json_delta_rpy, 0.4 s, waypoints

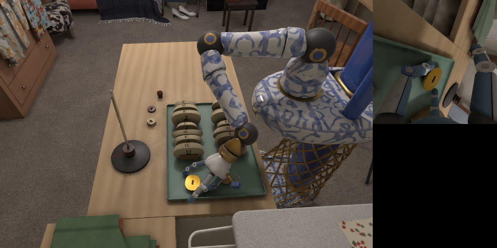R 462 295 24, 62 35 -71, 78 -18 59, 99, tips 0 -10 147, 71 41 147, -70 40 147. Base. Camera 524 681 803, -4 -66 -75, -100 7 0

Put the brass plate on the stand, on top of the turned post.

{"arm": {"position": {"x": 0.0, "y": 0.0, "z": -0.1}, "grip": 0.64, "thumb": {"thumb_x": 0.0, "thumb_y": -0.9, "thumb_z": -0.9}, "index": {"index_x": -0.4, "index_y": 0.2, "index_z": -0.3}, "middle": {"middle_x": 12.3, "middle_y": -6.6, "middle_z": 1.0}}, "base": {"forward": -0.1, "left": 0.0, "turn_left": 0.0}}
